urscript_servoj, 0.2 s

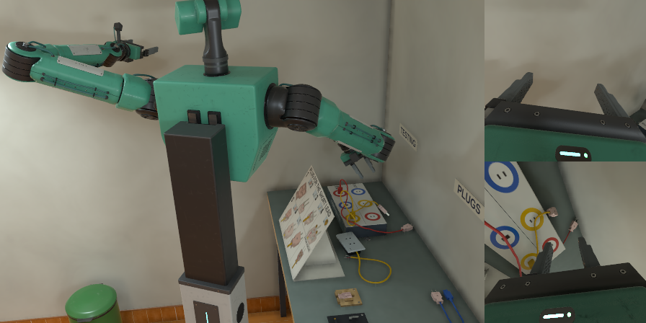R joints 51 30 -68 67 31 -97 26, 662 -355 219, 0 -55 -84, 17 -82 54, 45. L joints 55 137 -52 138 -26 -9 -51, 422 500 795, 100 -3 -7, -5 -97 -22, 110. Torso joints 921. Base. Camera -1217 -631 1165, 83 37 -42, 38 -92 -7
servoj([0.8891, 0.5165, -1.1859, 1.1756, 0.5498, -1.6946, 0.4516]) # right
rq_move(150) # right
servoj([0.9576, 2.3910, -0.9130, 2.4165, -0.4479, -0.1549, -0.8910]) # left
rq_move(0) # left
set_torso([0.921])
set_base([0.000, 0.000, 0.0000])

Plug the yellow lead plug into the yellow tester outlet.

servoj([0.9412, 0.5172, -1.2247, 1.1174, 0.6481, -1.6958, 0.0909]) # right
set_base([0.000, 0.000, -0.0002])
